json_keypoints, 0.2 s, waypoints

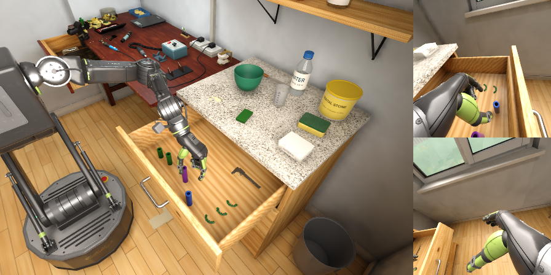R 560 -85 371, 4 77 -64, 93 -27 -26, 96, tips 15 -12 123, 21 106 124, 4 106 125, -13 107 122, -28 104 102. L 523 413 145, 20 -36 -91, -87 -49 1, 34, tips 15 -13 124, 15 -81 126, 6 -44 74, -10 -40 66, -21 -40 59. Camera 880 182 766, -53 44 -73, 64 77 0
{"right": {"points": [554.5, -177.2, 447.1, 505.8, -69.3, 385.9, 613.4, -100.2, 355.7], "thumb": [14.9, -12.0, 123.1], "index": [21.1, 105.6, 124.2], "middle": [3.9, 106.3, 125.3], "ring": [-12.6, 106.7, 121.6], "little": [-28.2, 104.3, 102.2]}, "left": {"points": [498.7, 456.1, 253.9, 499.1, 399.3, 144.8, 546.1, 426.0, 144.4], "thumb": [14.6, -13.1, 124.5], "index": [14.8, -80.7, 125.6], "middle": [6.4, -43.7, 74.1], "ring": [-9.7, -39.8, 66.2], "little": [-20.9, -39.6, 59.5]}}

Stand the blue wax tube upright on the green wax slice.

{"right": {"points": [554.2, -177.5, 447.0, 505.7, -69.4, 386.0, 613.3, -100.4, 355.9]}, "left": {"points": [502.0, 449.1, 232.3, 503.4, 391.2, 123.9, 549.9, 418.0, 123.4], "thumb": [14.5, -12.3, 124.5], "middle": [6.4, -43.7, 73.8], "ring": [-9.8, -39.7, 66.1], "little": [-20.7, -39.6, 59.5]}}
